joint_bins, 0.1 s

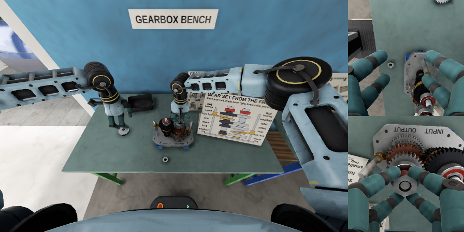R joints 102 11 -119 79 -72 67 148, 504 -27 233, 0 0 -100, -5 100 0, 9, tips 19 -14 131, 19 11 131, -19 7 131, -19 -10 131. L joints 113 57 -114 115 -81 81 55, 433 222 310, 0 0 -100, 100 0 0, 46, tips 19 31 131, 19 -31 131, -19 -31 131, -19 31 131. Torso joints 854. Base. Head 0 52. Camera 131 2 728, 62 0 -78, 0 -100 0

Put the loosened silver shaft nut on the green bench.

126 128 131 127 125 131 88 0 128 128 128 128 128 128 128 128 128 128 128 127 128 128 128 128 128 128 128 106 128 128 128 128 128 128 128 128 128 128 128 128 128 128 128 128 128 128
